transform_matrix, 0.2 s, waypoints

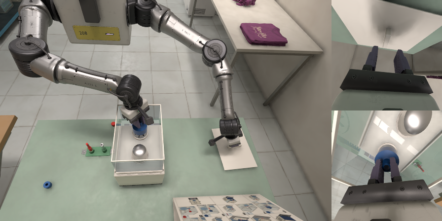R 517 206 268, 15 15 -98, 71 -71 0, 19. L 527 676 96, -4 47 -88, -100 -6 1, 42. Base. Camera 894 244 877, -58 10 -81, 6 99 8
right matrix: 0.689 0.709 0.149 0.517 0.694 -0.705 0.148 0.206 0.210 0.001 -0.978 0.268; gripper: 0.019
left matrix: 0.054 -0.998 -0.035 0.527 -0.879 -0.064 0.473 0.676 -0.475 0.006 -0.880 0.096; gripper: 0.042
base: 0.000 0.000 0.000

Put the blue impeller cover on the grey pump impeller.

right matrix: 0.689 0.709 0.149 0.517 0.694 -0.705 0.148 0.206 0.209 0.001 -0.978 0.267; gripper: 0.000
left matrix: 0.054 -0.998 -0.035 0.527 -0.879 -0.064 0.473 0.676 -0.474 0.006 -0.880 0.096
